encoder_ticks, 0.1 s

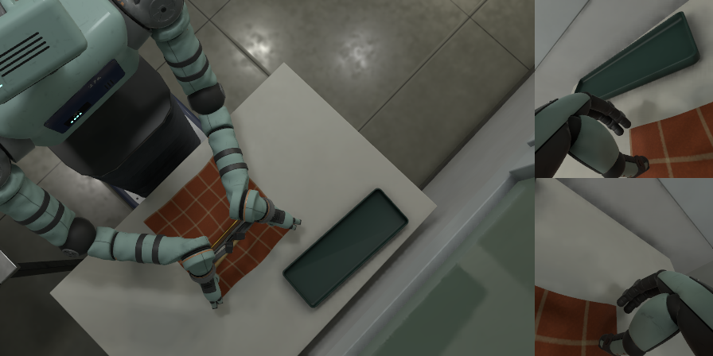R joints 39 11 -32 77 23 -103 105, 559 -133 37, 0 0 -100, 82 -57 0, 39, tips 13 14 105, 17 65 105, 4 65 105. L joints 35 -2 -16 74 4 -95 87, 563 114 35, 0 1 -100, -85 -52 0, 39, tips 13 -14 104, 18 -65 105, 3 -65 105. Torso joints 238. Base. Camera 580 39 1451, -9 9 -99, 72 70 0
2492,2175,1685,2921,2305,878,3245,39,13,14,105,17,65,105,4,65,105,2448,2023,1863,2891,2091,967,3040,39,13,-14,104,18,-65,105,3,-65,105,238,0,0,2048

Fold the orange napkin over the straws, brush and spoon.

2493,2176,1668,2893,2288,911,3252,39,13,14,105,17,65,105,3,65,105,2450,2040,1838,2867,2098,992,3061,39,13,-14,104,17,-66,105,4,-66,105,238,0,0,2048
